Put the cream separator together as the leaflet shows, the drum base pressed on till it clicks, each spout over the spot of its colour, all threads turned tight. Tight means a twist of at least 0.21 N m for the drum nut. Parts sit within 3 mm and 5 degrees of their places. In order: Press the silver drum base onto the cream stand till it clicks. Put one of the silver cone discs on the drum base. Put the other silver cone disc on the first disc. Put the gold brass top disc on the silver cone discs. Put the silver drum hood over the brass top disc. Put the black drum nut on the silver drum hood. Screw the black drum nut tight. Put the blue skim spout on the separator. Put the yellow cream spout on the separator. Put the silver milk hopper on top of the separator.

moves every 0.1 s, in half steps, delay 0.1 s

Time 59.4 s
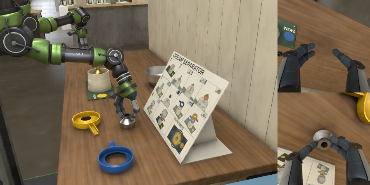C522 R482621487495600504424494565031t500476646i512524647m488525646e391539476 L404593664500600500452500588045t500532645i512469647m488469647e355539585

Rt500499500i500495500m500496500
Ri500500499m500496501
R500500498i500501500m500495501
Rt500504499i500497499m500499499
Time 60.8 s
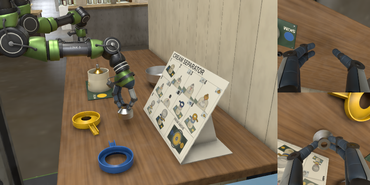C522 R479611495495600504422494562024t500478645i512519646m488520646e388539475 L404593664500600500452500588045t500532645i512469647m488469647e355539585

R447446622500472500500t500511497i500490497
R444448628502468500500t500512496m500491497
R444448630502466502500i500489496
R444448632502464502500t500513496i500488496m500490497
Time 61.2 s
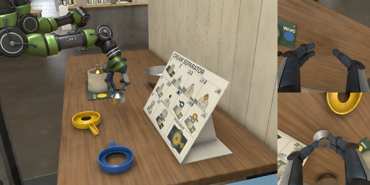C522 R470602515496600502413495549024t500479645i512519647m488520646e385539475 L404593664500600500452500588045t500532645i512469647m488469647e355539585

R446448632502462502500
R446448632502460502500
R444448630500460502500
R444448632500460500500
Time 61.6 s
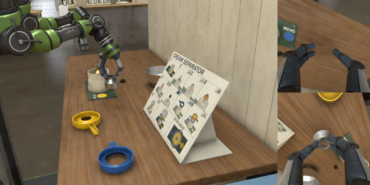C522 R461593538495600501404494528023t500479645i512519647m488520646e387539478 L404593664500600500452500588045t500532645i512469647m488469647e355539585

R444448632502460500500
R444448632502462502500
R444448630502462502500
R444448630500464502500
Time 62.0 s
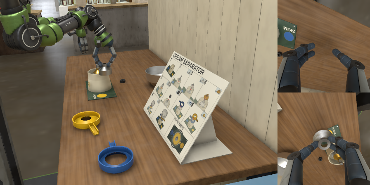C522 R452585560495600500400495506023t500479645i512519647m488520646e392538487 L404593664500600500452500588045t500532645i512469647m488469647e355539585

R444450628502466500500
R448456624502470500500
R451468615502476500500
R457490597500482502500
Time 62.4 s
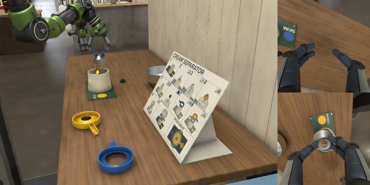C522 R443577582495600499401495486023t500479645i512519647m488520646e395535500 L404593665500600500452500588045t500532645i512469647m488469647e355539585

R467514573502486502500t500513495i500487495
R478540544502490500500
R488556521502494500500 L500498496
R495556507
